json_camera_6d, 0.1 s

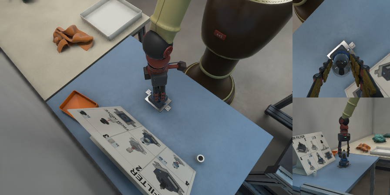R 49 -26 699, 6 42 90, 12 90 -43, 55. Base. Camera 717, -6 -42 -90
{"arm": {"position": [0.049, -0.026, 0.699], "rotation": [0.991, -0.133, -0.009, 0.117, 0.896, -0.428], "gripper": 0.055}, "base": [0.000, 0.000, 0.000]}

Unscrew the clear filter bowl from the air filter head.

{"arm": {"position": [0.049, -0.026, 0.698], "rotation": [0.928, 0.308, -0.210, -0.367, 0.853, -0.371], "gripper": 0.055}, "base": [0.000, 0.000, 0.000]}
